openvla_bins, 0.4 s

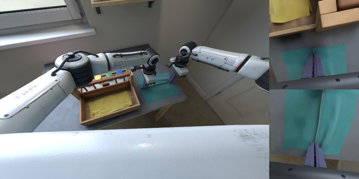R 259 -59 660, 0 53 85, -28 -82 51, 3. L 75 -14 632, 0 53 85, -28 -82 51, 2. Base. Head -2 58. Camera 542, 0 -53 -85

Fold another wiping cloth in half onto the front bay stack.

128 127 126 128 129 129 7 128 127 127 128 128 128 7 128 128 128 128 128
